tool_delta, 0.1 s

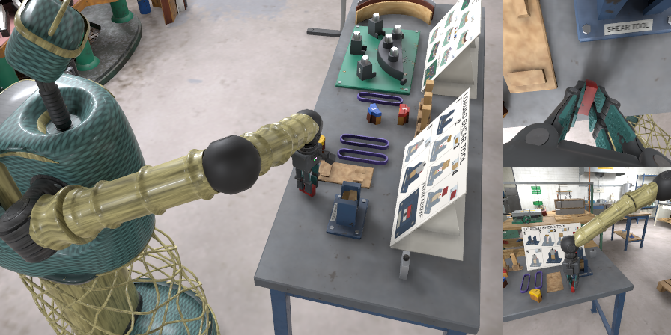R 72 1189 1121, 0 100 -1, -64 -1 -77, 18. Camera 1230, -6 70 71, 100 8 0

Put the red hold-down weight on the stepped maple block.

R500500491500500500483
